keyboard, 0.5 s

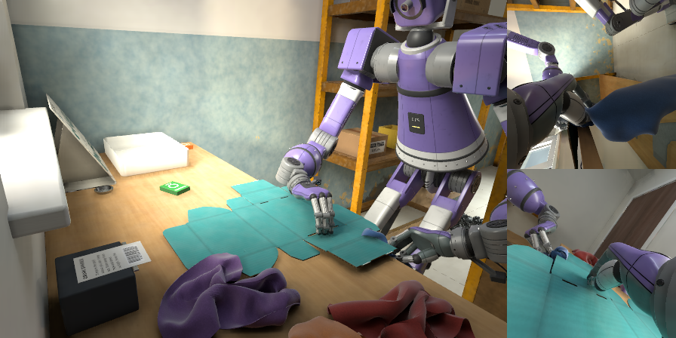R 191 398 706, 20 76 -61, 24 -65 -73, 0, tips 13 48 122, 17 56 126, 3 50 124, -13 51 122. L 335 449 642, -83 56 -5, 7 0 -100, 0, tips 1 -43 122, 20 -43 123, 10 -54 129, -13 -47 122. Base. Camera 1155, 1 33 94, 100 -2 0

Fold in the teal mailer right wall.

R> f12 s1 thumb 0 -2 2 middle 1 1 1 ring 0 -5 0
